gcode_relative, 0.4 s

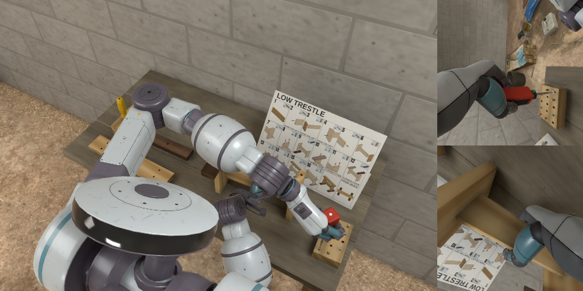R 676 19 98, 98 8 16, 16 2 -99, 25, tips 22 28 150, 30 81 151, 7 66 151. L 517 -259 233, 57 -39 -72, 57 82 0, 35, tips 22 -29 153, 29 -85 154, 6 -84 154. Base. Camera -73 -300 1222, 53 36 -77, 51 -86 -4

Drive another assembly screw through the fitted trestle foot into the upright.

T1 G91 G1 X0.0 Y0.0 Z0.0 A0.0 B0.0 C0.0 S9.6
T2 G91 G1 X-2.3 Y-1.6 Z6.0 A0.0 B0.0 C0.0 S19.9
T2 M100 (middle) -0.3 -0.4 1.1
